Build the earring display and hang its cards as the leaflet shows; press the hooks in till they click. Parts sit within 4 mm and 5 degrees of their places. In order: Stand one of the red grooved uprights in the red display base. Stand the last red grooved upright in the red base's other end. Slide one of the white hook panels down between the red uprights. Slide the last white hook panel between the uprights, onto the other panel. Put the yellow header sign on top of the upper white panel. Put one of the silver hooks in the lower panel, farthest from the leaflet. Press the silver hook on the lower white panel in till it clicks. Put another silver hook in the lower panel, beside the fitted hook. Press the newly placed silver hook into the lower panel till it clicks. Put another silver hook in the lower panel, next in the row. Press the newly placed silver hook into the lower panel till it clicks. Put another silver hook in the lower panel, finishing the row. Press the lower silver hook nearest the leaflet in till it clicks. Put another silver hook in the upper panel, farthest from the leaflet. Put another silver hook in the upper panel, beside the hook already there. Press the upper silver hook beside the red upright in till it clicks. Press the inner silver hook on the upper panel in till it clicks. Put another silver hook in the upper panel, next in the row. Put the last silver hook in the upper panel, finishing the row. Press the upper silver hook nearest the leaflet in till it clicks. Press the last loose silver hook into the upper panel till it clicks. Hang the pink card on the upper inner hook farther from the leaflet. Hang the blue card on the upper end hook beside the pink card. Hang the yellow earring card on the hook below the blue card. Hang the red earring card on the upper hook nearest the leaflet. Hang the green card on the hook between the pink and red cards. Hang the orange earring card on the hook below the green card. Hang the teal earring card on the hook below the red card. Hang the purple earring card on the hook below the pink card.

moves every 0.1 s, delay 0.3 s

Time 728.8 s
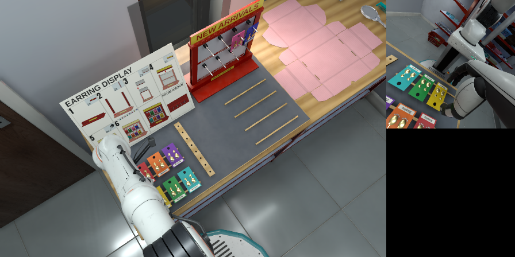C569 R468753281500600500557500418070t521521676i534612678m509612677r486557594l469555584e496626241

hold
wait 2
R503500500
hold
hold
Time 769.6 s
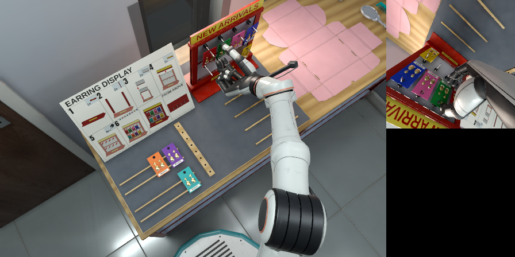C569 R528711401440499580499600501070t521520677i534612678m509612678r486557594l470556584e544630257

R508500469495500496500
R500502463491500493500
R490505459487500491500
R480507459485500490500
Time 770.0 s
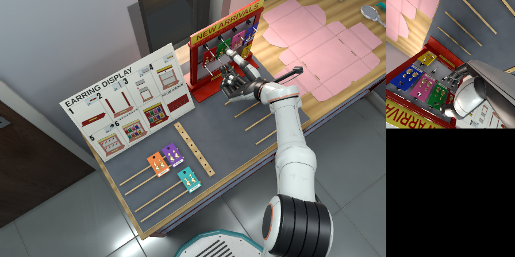C569 R532712393441502581501600498070t521520677i534612678m509612678r486557594l470556584e545625251

R473509460484500489500
R468510462483499488500
R466511463483499488500
R465512465483500488500
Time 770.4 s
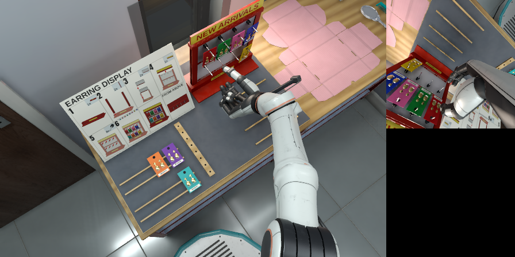C569 R527716376443525578514597479070t521520677i534612678m509612678r486557594l470556584e539617240

R464512466482500488500
R462513466482500487500
R462514467482500487500
R462514468483500488500
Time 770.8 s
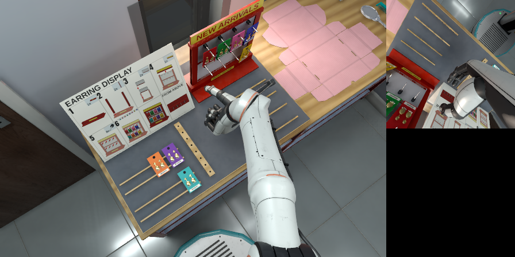C569 R513723360450553568530585456070t521520677i534612678m509612678r486557594l470556584e531614235

R461515468483500488500
R460516468482500488500
R460517468482500488500
R460518470483500488500
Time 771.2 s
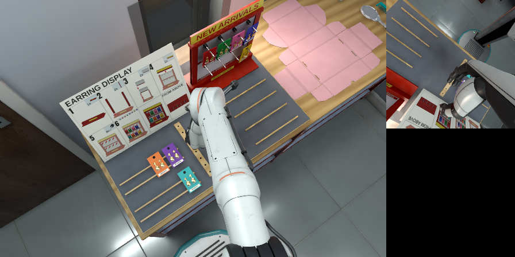C569 R498730344463577552544564437070t521520677i534612678m509612678r486557594l470556584e522616239

R460519470483500488500
R461521471483500488500
R465521473484500489500
R471520478486500491500
